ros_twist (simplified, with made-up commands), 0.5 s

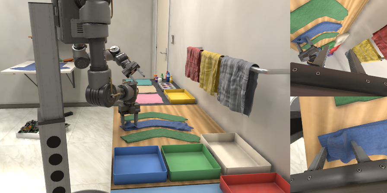R 276 -42 17, -1 -1 -100, 100 10 -1, 64. L 426 186 221, 30 -81 -50, 73 -14 67, 50. Base. Camera -136 -1211 537, 38 88 -28, 92 -39 1

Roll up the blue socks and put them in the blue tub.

right_twist: {linear: {x: 0.012, y: 0.001, z: -0.004}, angular: {x: 0.00, y: -0.01, z: 0.00}}
right_gripper: {position: 0.049}
left_twist: {linear: {x: 0.000, y: 0.000, z: 0.000}, angular: {x: 0.00, y: 0.00, z: 0.00}}
left_gripper: {position: 0.050}
cmd_vel: {linear: {x: 0.000, y: 0.000}, angular: {z: 0.000}}
